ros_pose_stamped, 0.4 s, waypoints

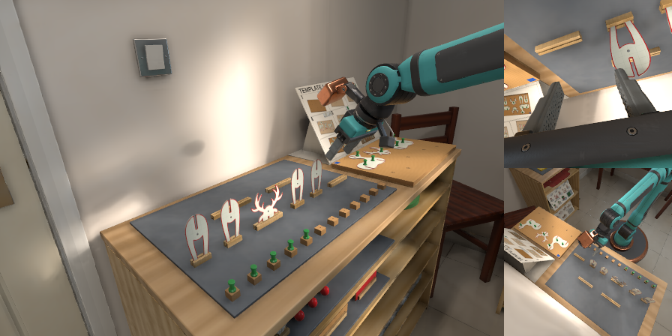R 601 23 125, 59 6 -81, -12 99 -1, 63. Base. Camera 47 574 377, 83 -43 -35, -48 -88 -6
pose: {position: {x: 0.6011, y: 0.0225, z: 0.1246}, orientation: {x: -0.057, y: 0.949, z: 0.012, w: 0.311}}
gripper: {position: 0.0628}
base: {forward: 0.0000, left: 0.0000, turn_left: 0.000}

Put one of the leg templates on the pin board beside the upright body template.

pose: {position: {x: 0.5979, y: 0.0800, z: 0.1079}, orientation: {x: -0.119, y: 0.932, z: 0.044, w: 0.338}}
base: {forward: 0.0002, left: -0.0001, turn_left: 0.000}
